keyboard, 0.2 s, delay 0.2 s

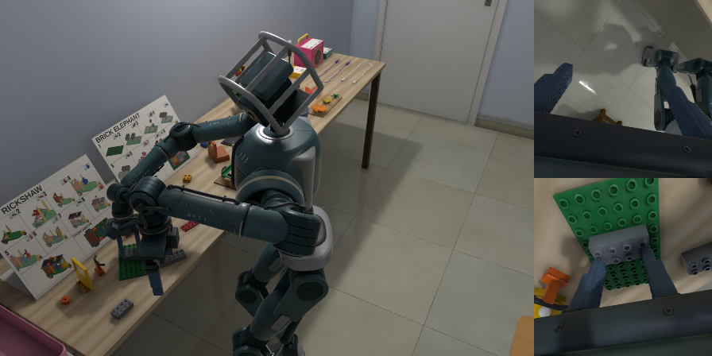R -480 1151 1185, 7 96 -25, 96 0 26, 44. L -245 793 755, 0 100 0, 0 0 100, 110. Base. Camera 1194, -1 59 81, 100 2 0

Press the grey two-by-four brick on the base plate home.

R> x1 L> f1
